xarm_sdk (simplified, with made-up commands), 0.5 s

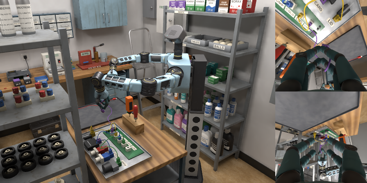R 566 50 218, -7 78 -63, -100 -8 2, 31, tips 18 -24 131, 19 24 131, -19 23 131, -19 -23 131. L 530 388 216, 0 -29 -96, 100 -2 0, 0, tips 19 3 132, 19 -7 133, -19 -6 132, -19 5 132. Base. Camera 109 1639 884, 14 -90 -40, -99 -14 -2
right.set_servo_cartesian([566.2, 49.6, 218.0, 178.5, 51.3, -86.5])
right.set_gripper_position(235)
right.move_thumb(18.5, -23.6, 131.4)
right.move_index(18.6, 23.5, 131.1)
right.move_middle(-18.6, 23.3, 131.2)
right.move_ring(-18.6, -22.9, 131.0)
left.set_servo_cartesian([530.1, 387.5, 216.2, 179.8, 16.8, 88.5])
left.set_gripper_position(0)
left.move_thumb(18.7, 3.4, 132.3)
left.move_index(18.6, -6.9, 133.4)
left.move_middle(-18.6, -5.8, 131.6)
left.move_ring(-18.6, 4.8, 131.9)
base.move(0.0, 0.0, 0.0)

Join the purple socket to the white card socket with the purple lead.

right.set_servo_cartesian([550.4, 128.7, 184.5, 179.6, 60.5, -85.9])
right.set_gripper_position(234)
right.move_thumb(18.5, -24.3, 131.4)
right.move_index(18.6, 23.4, 131.2)
right.move_middle(-18.6, 24.0, 131.4)
right.move_ring(-18.6, -22.8, 131.1)
left.set_servo_cartesian([529.6, 326.7, 207.8, 179.8, 15.6, 70.7])
left.move_thumb(18.7, -10.5, 125.0)
left.move_index(18.6, 15.8, 121.5)
left.move_middle(-18.6, 12.4, 122.3)
left.move_ring(-18.6, -13.2, 122.4)
base.move(0.0, -0.1, 0.0)
